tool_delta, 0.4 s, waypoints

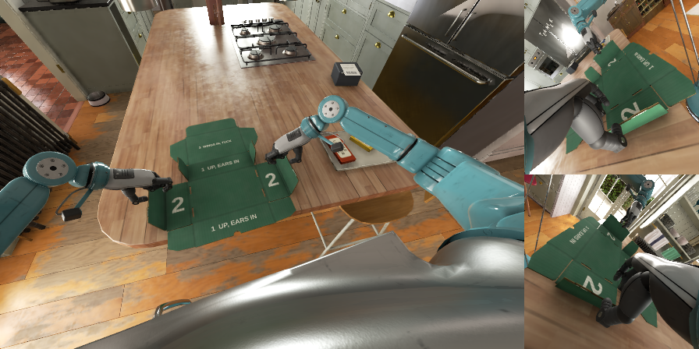R 67 487 386, -8 100 -1, -99 -8 -13, 27, tips 16 19 106, 16 76 108, 6 44 75. L -307 487 266, 7 100 4, -88 8 -46, 26, tips 16 -19 106, 16 -77 107, 6 -43 75. Base. Head -18 55. Camera 1476, 0 82 58, 100 0 0

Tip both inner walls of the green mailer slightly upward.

R494470517499501500500t500500500i500500500m500500500 L495531517500500500501t500501501i500500500m500500500 B500500500
